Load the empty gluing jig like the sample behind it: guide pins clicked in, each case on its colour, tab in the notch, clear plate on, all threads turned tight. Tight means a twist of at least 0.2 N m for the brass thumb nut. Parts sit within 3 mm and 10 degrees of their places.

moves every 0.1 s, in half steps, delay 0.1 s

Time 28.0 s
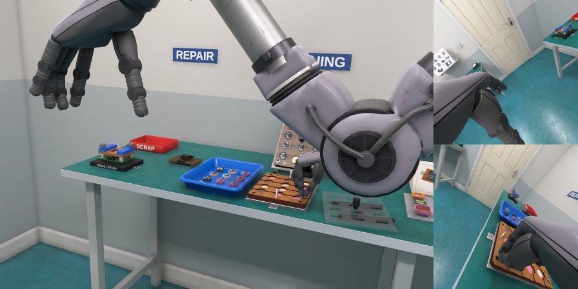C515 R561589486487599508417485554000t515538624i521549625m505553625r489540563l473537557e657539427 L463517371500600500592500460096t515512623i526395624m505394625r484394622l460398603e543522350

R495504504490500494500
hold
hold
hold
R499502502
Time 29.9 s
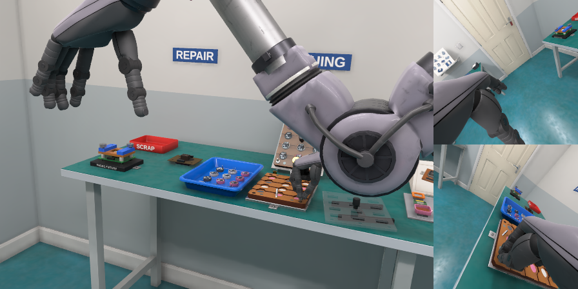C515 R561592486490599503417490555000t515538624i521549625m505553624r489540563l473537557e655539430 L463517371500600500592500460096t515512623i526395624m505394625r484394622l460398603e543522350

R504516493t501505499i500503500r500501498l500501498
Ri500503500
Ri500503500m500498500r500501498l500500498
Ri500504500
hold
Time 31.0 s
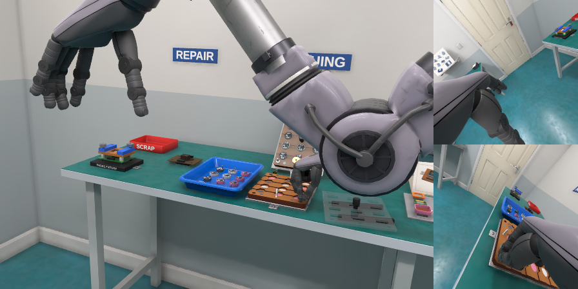C515 R561593486489599504417489555000t516539625i521548625m505551623r488541561l473538554e655539429 L463517371500600500592500460096t515512623i526395624m505394625r484394622l460398603e543522350

hold
R507526488
R508530486
R508530486
hold
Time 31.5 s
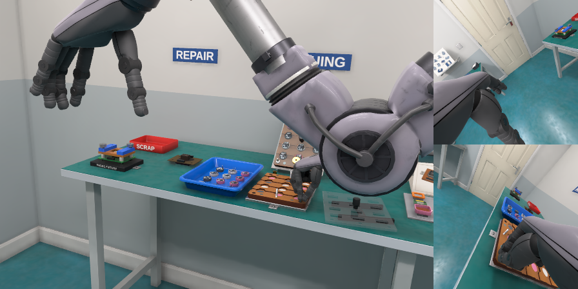C515 R561593486489599505417488554000t516538625i520548625m505550622r488541560l473538554e655539428 L463516371500600500592500460096t515512623i526395624m505394625r484394622l460398603e543522350

hold
R510534487
R510538487
hold
R513538487
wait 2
R513542487
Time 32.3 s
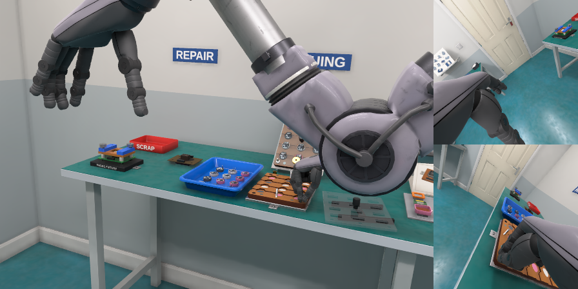C515 R561593486488599505417488554000t516538625i520547624m505549621r488541560l473538554e655539428 L463517371500600500592500460096t515512623i526395624m505394625r484394622l460398603e543522350

R513546487
hold
hold
R512538489
R511530490t500505498i500504500
R507522493i500504501r500500501
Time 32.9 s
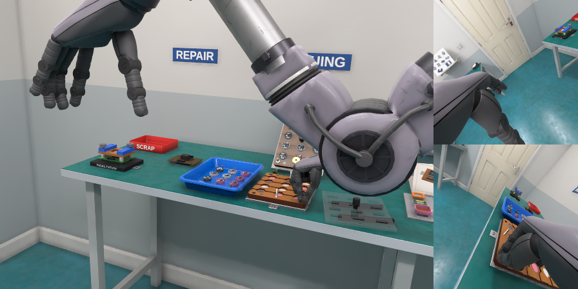C515 R561593486489599505417488554000t516537625i520547624m505549621r488541560l473538554e655539428 L463517371500600500592500460096t515512623i526395624m505394625r484394622l460398603e543522350

R505514496t499504499l500500501
R503506499i500504500r500500502
R500500500t500503499m500502502r500500501
R499498502t500501499i500501500m500501500r500500499
R499492502t500499500m500500499r500500499l500500499
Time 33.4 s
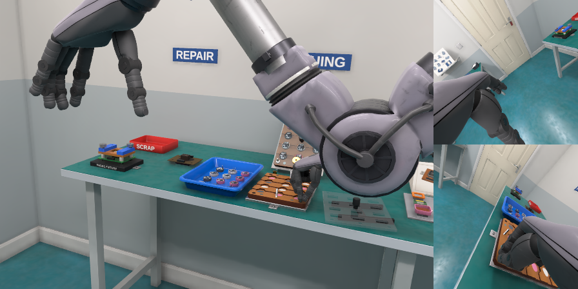C515 R561593486490599503417490555000t516537625i520547625m505550622r488541561l473538555e655539429 L464517371500600500592500460096t515512623i526395624m505394625r484394622l460398603e543522350

R499480502t500499500m500500499
R499474502t500499500i500502501m500500499
R500488500503500499500m500501499
R500508500t499504499i500501500m500505503r500499505l500499505
R499520497503500499500r500499504l500499504
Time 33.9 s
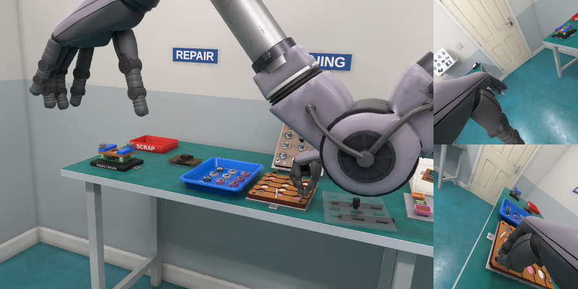C515 R561589486491599504417490555000t516535625i520548625m505551622r488541561l473538554e655539430 L463516371500600500592500460096t515512623i526395624m505394625r484394622l460398603e543522350

R500518500503500499500l500500503
Ri500503501l500501500
Ri500499500r500500499
R500504500l500500499
hold
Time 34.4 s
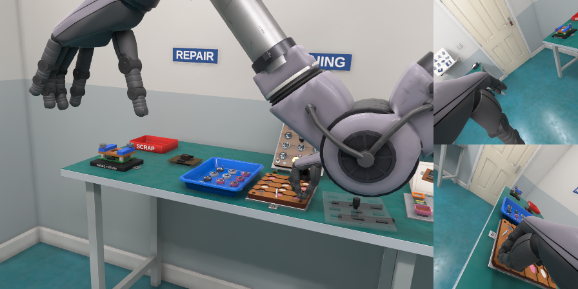C515 R561592486491599505417489555000t515538624i520548625m505556625r489540564l473538558e654539429 L463516371500600500592500460096t515512623i526395624m505394625r484394622l460398603e543522350

hold
R502504501
R502506501
R503510499
R503512499
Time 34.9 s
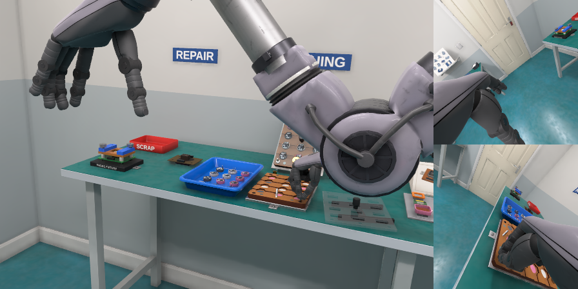C515 R560592486491599505417489555000t515538624i520547625m505556625r489540563l473538557e654539429 L463517371500600500592500460096t515512623i526395624m505394625r484394622l460398603e543522350

R504514500
hold
hold
hold
R510516499t501505499i500497499m500498500r500500499l500500499
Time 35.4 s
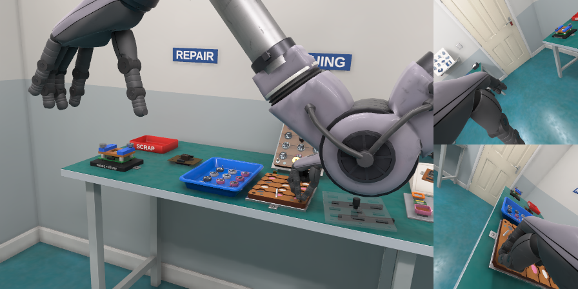C515 R560593486490599506417489555000t515537624i520548625m505556625r489540563l473538557e654539428 L463516371500600500592500460096t515512623i526395624m505394625r484394622l460398603e543522350

R513522499t501506499r500501498
R517526496m500498499l500501498
R519530496m500497499r500501498
Ri500497499r500500498l500501498
hold
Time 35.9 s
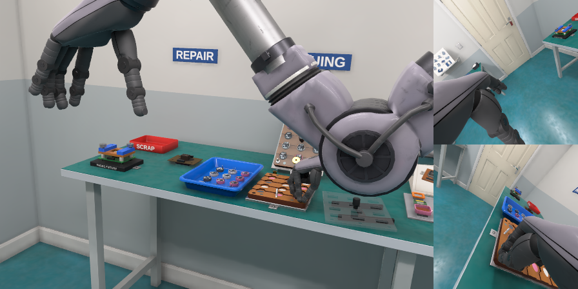C515 R561594486490599506417488554001t515539624i520548625m505562627r488541561l473539555e655539428 L463516371500600500592500460096t515512623i526395624m505394625r484394622l460398603e543522350

R512522496
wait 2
R515526495
R516532493
R517536492
R517540492t500503499i500497499
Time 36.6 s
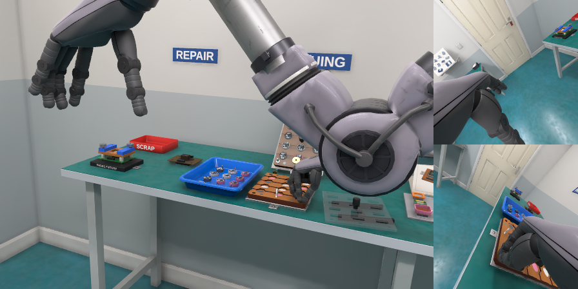C515 R561594486489599506417488554001t515539624i520548625m505562627r488541560l473539554e655539428 L463516371500600500592500460096t515512623i526395624m505394625r484394622l460398603e543522350

hold
R519540493t500502499i500497499
hold
Ri500498499
R516538493i500497499
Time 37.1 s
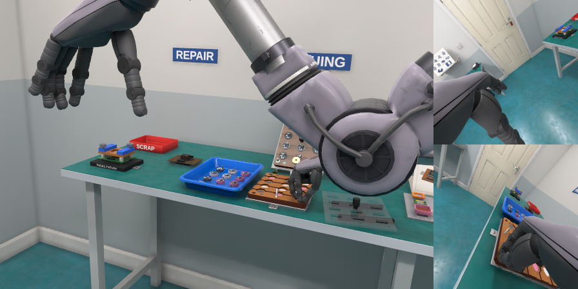C515 R561594486489599506417488554001t515539623i520548625m505563627r488541560l473539554e655539428 L463516371500600500592500460096t515512623i526395624m505394625r484394622l460398603e543522350

R513532494
R510524495
R507516497t501503500
R506508499
R503502499
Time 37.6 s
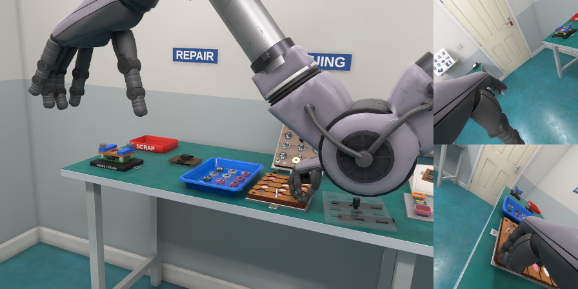C515 R561594486490599506417489554002t515539623i520548625m505563627r488541560l473539554e655539428 L463516371500600500592500460096t515512623i526395624m505394625r484394622l460398603e543523350

R500496500501500498500i500497499
R500494500t501502499i500501500m500493497r500500501l500500501
R496488502t501498499i501508501m500499498r500499504l500499503
R498480503t501496500i501512502m500501499r500499506l500499504
R501470503i501516501m500502499l500499504
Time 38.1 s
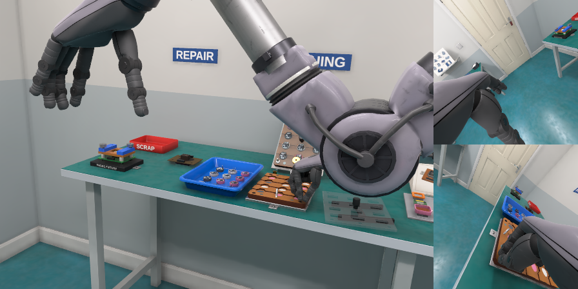C515 R561593486491599506417489554002t514536624i520547624m505560626r489541561l473539555e654539428 L464516371500600500592500460096t515512623i526395624m505394625r484394622l460398603e543522350

R507460504500508500500i501514500
R514456511500518500500
R541466533500528500500i500503499
R568480557500536500500
R588494571500538500500i500499500
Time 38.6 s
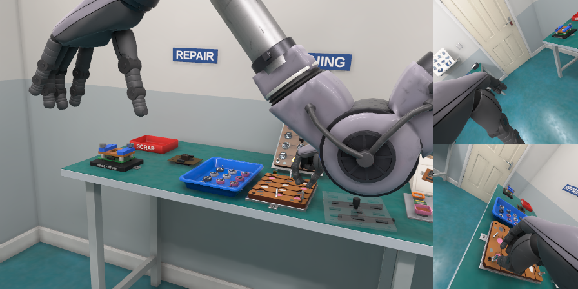C515 R564583489492599507424489564014t515533624i522562625m505561625r489540566l473538559e658538430 L463516370500600500592500460096t515512623i526395624m505394625r484394622l460398603e543522350

R593498577500538500500
R592500576500538500500
R592502576500538500500
R591502573500538500500
R593502574501538498500
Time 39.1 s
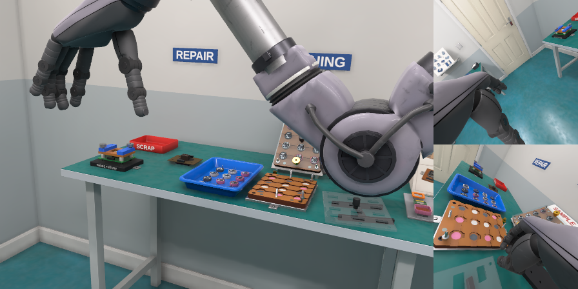C515 R588582509494599509449489586014t515533624i522561625m505561625r489540566l473538559e678527450 L464516371500600500592500460096t515512623i526395624m505394625r484394622l460398603e543522350

R590500575501538498500
R588500574500538500500
R590500575500538500500
R593502574500540500500
R586504570500538500500
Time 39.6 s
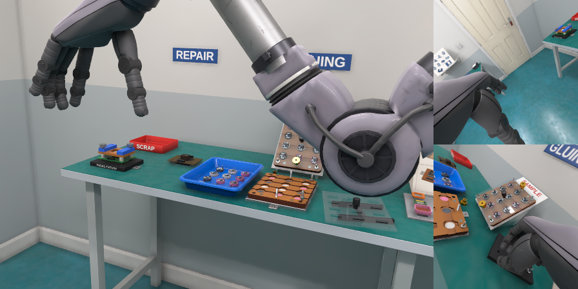C515 R614582530498599510484490598014t515533624i522561625m505561625r489540566l473538559e690503474 L464517371500600500592500460096t515512623i526395624m505394625r484394622l460398603e543522350

R577506562500534500500
R550514541501522498500
R528522522501512498500
R510518506
hold
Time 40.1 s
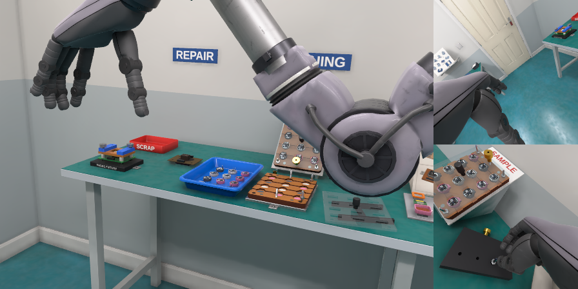C515 R629585542500599510505490599014t515533624i522561625m505561625r489540566l473538559e690498478 L464517371500600500592500460096t515512623i526395624m505394625r484394622l460398603e543522350

hold
hold
hold
hold
hold
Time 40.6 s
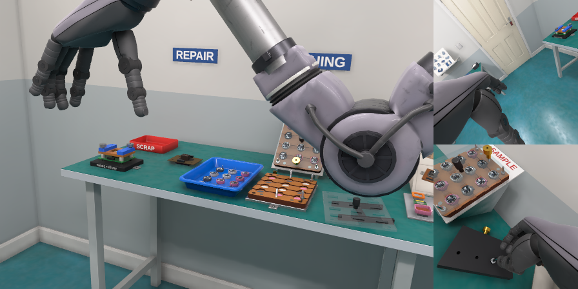C515 R629586542500599511505489599014t515533624i522561625m505561625r489540566l473538559e690499477 L463517371500600500592500460096t515512623i526395624m505394625r484394622l460398603e543522350

R498514499
R498526496
R496530495
R499526497t500502500i500499500m500499500
R500524500t500505500i500496500m500495500
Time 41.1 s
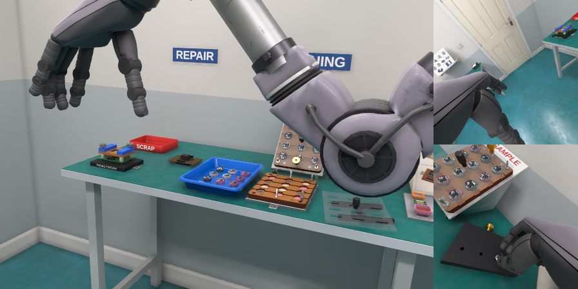C515 R629591541500599510505490599014t515533624i522561625m505561625r489540566l473538559e688505473 L463517370500600500592500460096t515512623i526395624m505394625r484394622l460398603e543522350

R500522500t500505500
Rt500505500i500496500m500495500
Rt500505500i500495500m500495500
Rt500505500m500495500
Rt500504500i500495500m500495500
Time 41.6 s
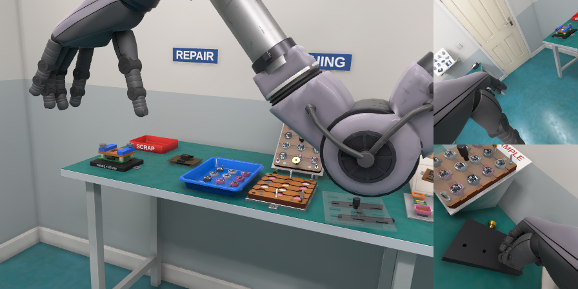C515 R629594542500599511505489599001t515540625i521556625m505555625r489540566l473538559e686510470 L464517371500600500592500460096t515512623i526395624m505394625r484394622l460398603e543522350

Rt500503499i500499500m500499500
Rm500500499r500500499l500500499
R500490500i500500499r500500498
R500476500500498500500
R497456498500490500500l500500499
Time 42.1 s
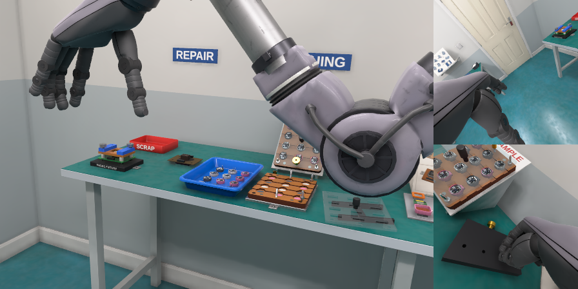C515 R629593541500599511505489599000t515541625i521555625m505554625r489540565l473538558e687509471 L463517370500600500592500460096t515512623i526395624m505394625r484394622l460398603e543522350

R487444494500480500500
R454450479502470501500
R421468465502464501500
R401486455499464502500
R395496453502464501500
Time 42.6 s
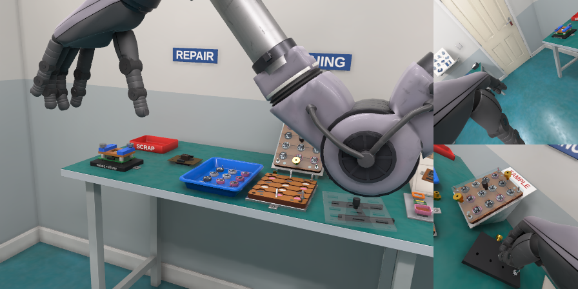C515 R614582535497599511479489597000t515541624i521555625m505554625r489540564l473538558e689501476 L463517370500600500592500460096t515512623i526395624m505394625r484394622l460398603e543522350

R395500456502466501500
R397500454502466501500
R395500453501464503500
R395500453502464501500
R397500454502466501500
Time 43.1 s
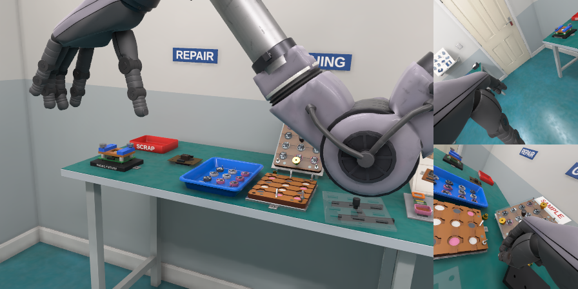C515 R590582524493599511453487588000t515541624i521555625m505554625r489540564l473538558e679519464 L463517371500600500592500460096t515512623i526395624m505394625r484394622l460398603e543522350

R394500455502466501500
R397500454502464501500
R400500456502464501500
R400498456501466503500
R398498455501466503500
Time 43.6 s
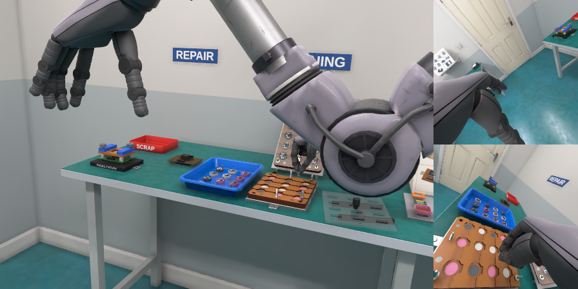C515 R562582513489599510429485569000t515541624i521555625m505554625r489540564l473538558e658534452 L464517371500600500592500460096t515512623i526395624m505394625r484394622l460398603e543522350

R397500454500466500500
R397500454502466501500
R407504461502468501500
R426510468502472501500
R450518478500480500500
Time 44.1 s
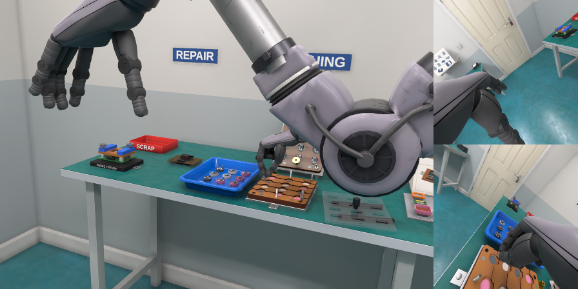C515 R537582501486599507412484545000t515541624i521555625m505554625r489540564l473538558e635540444 L463517371500600500592500460096t515512623i526395624m505394625r484394622l460398603e543522350

R471526486
R487530494
R497528498
R500518500
hold
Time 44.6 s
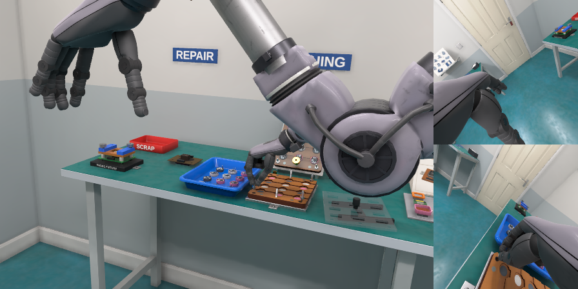C515 R531589499486599506409484539000t515541624i521555625m505554625r489540564l473538558e627539442 L464517371500600500592500460096t515512623i526395624m505394625r484394622l460398603e543522350

hold
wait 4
R501500498
R502500497
hold
hold
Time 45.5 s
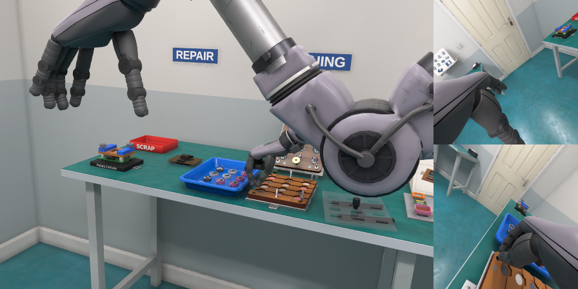C515 R531589498486599506409484539000t515541624i521555625m505554625r489540564l473538558e627540442 L463517371500600500592500460096t515512623i526395624m505394625r484394622l460398603e543522350

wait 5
R501504503
R501508503501500498500
hold
hold
hold
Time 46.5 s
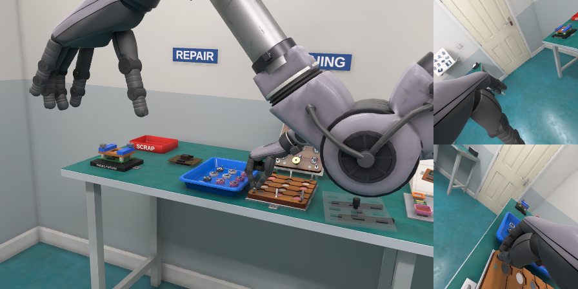C515 R531590499486599507409485539000t515541624i521555625m505554625r489540564l473538558e627540442 L463517371500600500592500460096t515512623i526395624m505394625r484394622l460398603e543522350

hold
R499502502
R498506503
R498510503
R502510501
R504510498
R505512496
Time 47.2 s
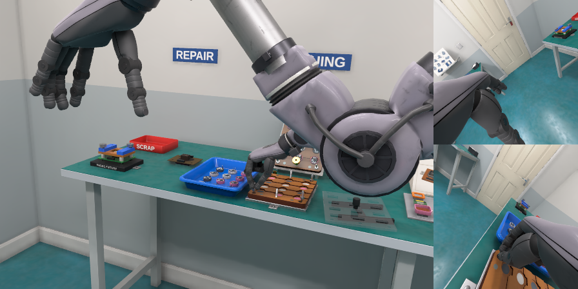C515 R531591499486599507409485539000t515541624i521555625m505554625r489540564l473538558e626539442 L463517371500600500592500460096t515512623i526395624m505394625r484394622l460398603e543522350

hold
hold
hold
R506514494t500504499i500498500m500498500r500501499l500500499
R507520493r500501498l500501498
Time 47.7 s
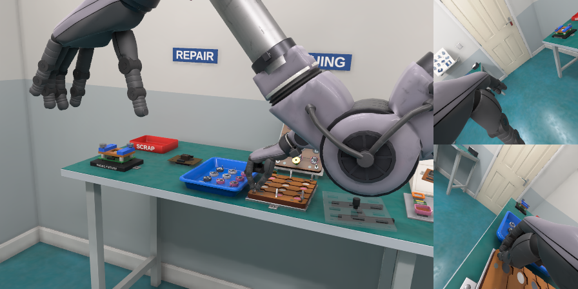C515 R531592499486599507409484539000t515541624i521555625m505554625r489540564l473538558e627539442 L463517371500600500592500460096t515512623i526395624m505394625r484394622l460398603e543522350

R509524489t500505499r500500497
R510528487r500500497l500501498
R511534486t500505498i500499499
R512536484
hold
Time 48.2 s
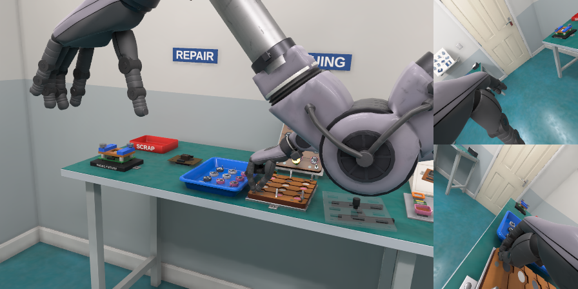C515 R531593500485598508410482539000t515541624i521554625m505553624r489541560l473539555e627540442 L463517371500600500592500460096t515512623i526395624m505394625r484394622l460398603e543522350

R512534484
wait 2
R513538482
R513540482
R514544481
R515546479
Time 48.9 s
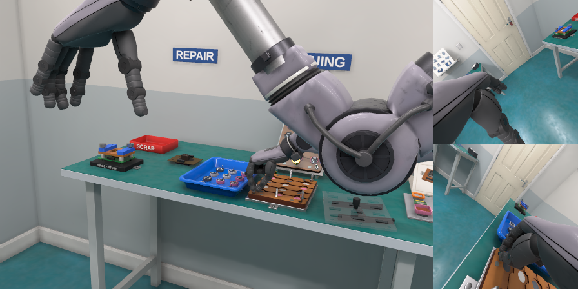C515 R531593500484598509410482539000t515541624i521554625m505552623r489541560l473539555e628540441 L463517371500600500592500460096t515512623i526395624m505394625r484394622l460398603e543522350

R517548477
hold
hold
R516552475
R517556473
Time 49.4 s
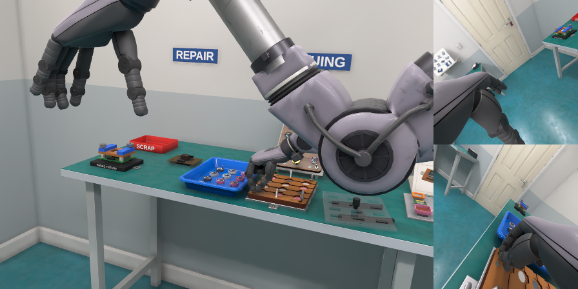C515 R531593500483598509410481539000t515541624i521554625m505552623r489541560l473539555e628540441 L463517372500600500592500460096t515512623i526395624m505394625r484394622l460398603e543522350

hold
hold
R514546478
R512536481t500504499i500499500m500500502
R507528485t500503499
R504518490r500500501l500500501
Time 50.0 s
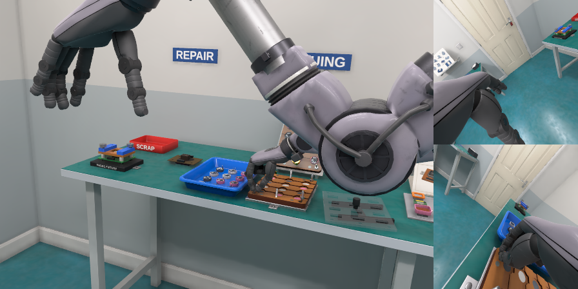C515 R531593499484598509410482539000t515541624i521555625m505552622r489541560l473539555e628540441 L463517371500600500592500460096t515512623i526395624m505394625r484394622l460398603e543522350

R501510494
R499502497m500501502r500500502l500499501
R498498499t500501500i500501500m500503502r500500502l500499501
R498492499t500496500i500504500m500507502r500499503l500499503
R497482501t500493500i501506500m500509502r500499504l500499503
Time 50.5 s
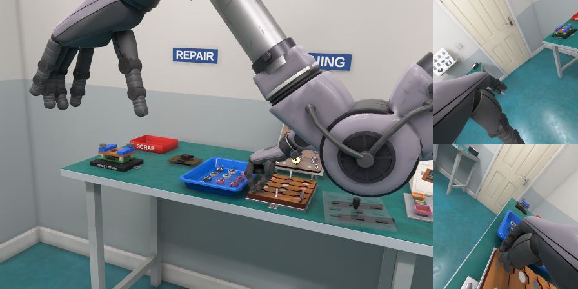C515 R531593499486599507409485539000t515540624i521555625m505552623r489541562l473538556e627540442 L464517371500600500592500460096t515512623i526395624m505394625r484394622l460398603e543522350

R497474501t500492500i501506500m500508501l500500503
R496488502499498497500t500495500m500504500
R494508501496498495500t500503500i500499500m500498500
R494518501496500495500t500505500i500496500m500496500
R496516502498500496500t500505500m500496500
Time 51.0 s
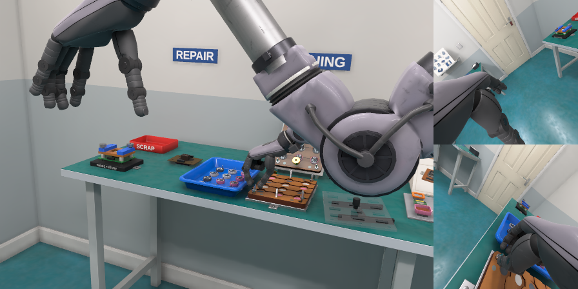C515 R530590499488599505409487539013t515533624i522561625m505561625r489540566l473538559e625539443 L464516371500600500592500460096t515512623i526395624m505394625r484394622l460398603e543522350

R497510501498500496500t500505500i500496500m500495500
Rt500504500i500496500m500495500
Rt500501500i500496500m500495500
Rt500498500i500496500m500499500
Rt500501499m500499499
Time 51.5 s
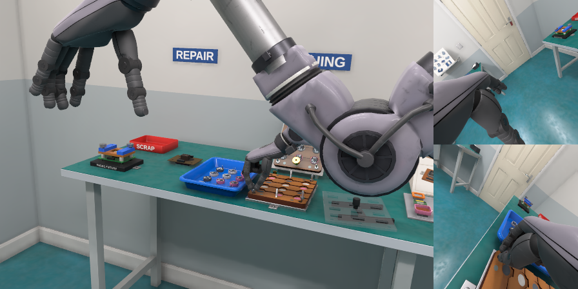C515 R530592500490599504408490539001t515539625i521555625m505555626r489540566l473538560e623539444 L463516371500600500592500460096t515512623i526395624m505394625r484394622l460398603e543522350

Rt500504499i500501500m500498499r500500499l500500499
R503506499
R503508499i500501500r500501498l500500498
R504512498
R502512497
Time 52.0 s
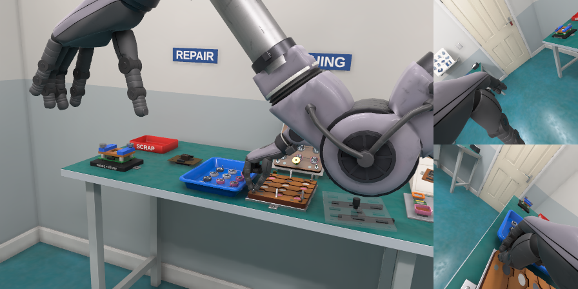C515 R530592500490599504408489539000t515540624i521555625m505555626r489540565l473538558e623539444 L463516371500600500592500460096t515512623i526395624m505394625r484394622l460398603e543522350

R502512497
hold
hold
R505518496t500503499i500498499m500496498r500500499l500500499
R509524494t500504499i500497499r500500498l500500498
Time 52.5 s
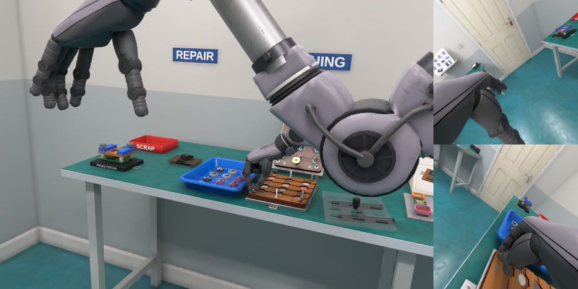C515 R530593500490599504408489539000t515541624i521555625m505555626r489541564l473538558e624539444 L463517371500600500592500460096t515512623i526395624m505394625r484394622l460398603e543522350

R510528492t500504499i500498499r500500497
R511532490t500504499l500501498
R511532490r500500498
hold
hold
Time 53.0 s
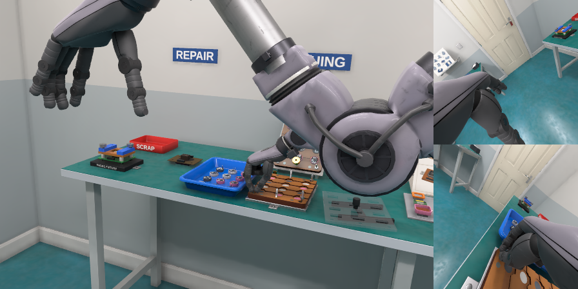C515 R531594499489599505409488539000t516542624i521555625m505556626r489541560l473539555e624539443 L463517371500600500592500460096t515512623i526395624m505394625r484394622l460398603e543522350

R504516493
R502510497
R499504497
R497498501t500503500m500497499
R496494500t500501500i500499500m500499500
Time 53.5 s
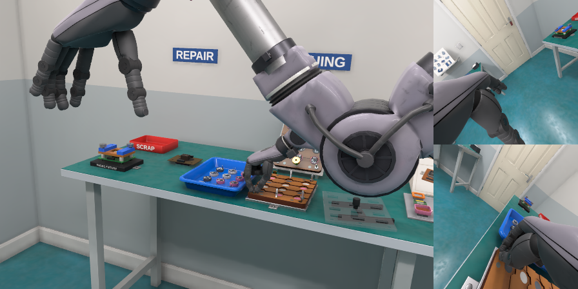C515 R531594499490599504408489539000t516541624i521555625m505556626r489541560l473539555e624539443 L463517371500600500592500460096t515512623i526395624m505394625r484394622l460398603e543522350

R494488501500500500500t500500499i500501500m500501500
R496478502t500500499
R499468502502502501500t500500499i500502500m500502499
R505460503500508500500t500500499i500502500m500502500
R516458505500516500500t500497500i500504500m500504500r500500501l500500501
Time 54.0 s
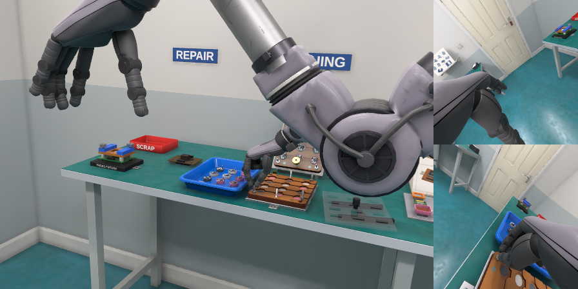C515 R530589500490599505409489540002t516540624i521556625m505557626r489541560l473539555e624539444 L463516371500600500592500460096t515512623i526395624m505394625r484394622l460398603e543522350

R545468519500526500500t500494501i500505500m500504500r500499503l500499503
R575480531500534500500t500494501r500499504
R599492541500536500500r500500504l500499503
R605498544500536500500r500500503
R603500543500536500500t500499500l500500502
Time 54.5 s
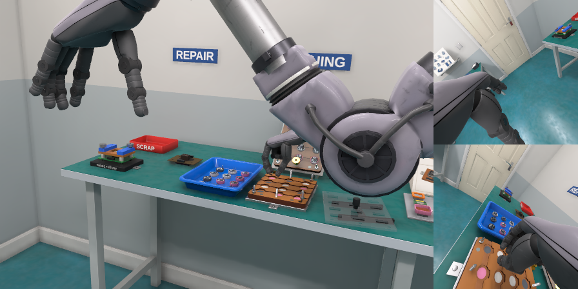C515 R549582508491599507424489565013t515534624i522561625m505561626r489540565l473538558e641539446 L464517371500600500592500460096t515512623i526395624m505394625r484394622l460398603e543522350

R603500543500538500500
R606502542498538499500
R605502544498536499500
R605502544501536498500
R603502543501536498500
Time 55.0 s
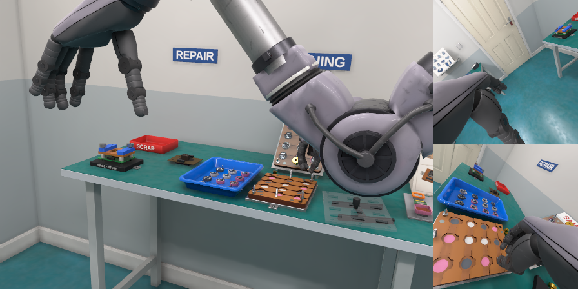C515 R574582518494599508447490584013t515533624i522561625m505561626r489540566l473538560e660533453 L464517371500600500592500460096t515512623i526395624m505394625r484394622l460398603e543522349

R603502543500538500500
R602500545500538500500
R603500543500536500500
R603500543500536500500
R605502544500538500500
